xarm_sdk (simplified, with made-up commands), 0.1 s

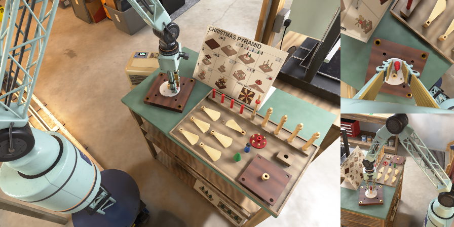R 714 -141 70, 0 0 -100, -89 -46 1, 36. Base. Camera 194 -720 903, 36 47 -81, 66 -74 -13
arm.set_servo_cartesian([714.2, -141.2, 69.8, 179.7, -0.1, -62.8])
arm.set_gripper_position(174)
base.move(0.0, 0.0, 0.0)

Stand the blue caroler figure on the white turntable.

arm.set_servo_cartesian([714.2, -141.2, 71.8, 179.7, -0.1, -62.8])
arm.set_gripper_position(177)
base.move(0.0, 0.1, 0.0)
